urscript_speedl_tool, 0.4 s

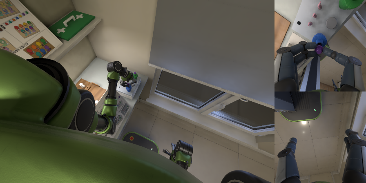R 250 922 -48, 5 99 10, 42 -11 90, 126, tips 0 -75 146, 12 74 147, -12 74 147. L -70 735 451, 0 100 0, 99 0 12, 13, tips 0 15 129, 12 -17 130, -12 -14 130. Base. Head 25 62. Camera 915, 0 88 47, 100 0 0

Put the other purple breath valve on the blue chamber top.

speedl(in_tool([0.000, 0.000, 0.000, 0.00, 0.00, 0.00]), a=5) # right
rq_move(0) # right
set_thumb([0.000, 0.000, 0.000]) # right
set_index([0.000, 0.000, 0.000]) # right
set_middle([0.000, 0.000, 0.000]) # right
speedl(in_tool([-0.001, 0.000, 0.018, 0.00, -0.02, 0.00]), a=5) # left
rq_move(255) # left
set_thumb([0.000, 0.000, 0.000]) # left
set_index([0.000, 0.000, 0.000]) # left
set_middle([0.000, 0.000, 0.000]) # left
set_base([0.000, 0.000, 0.000])
set_head([0.00, 0.00])
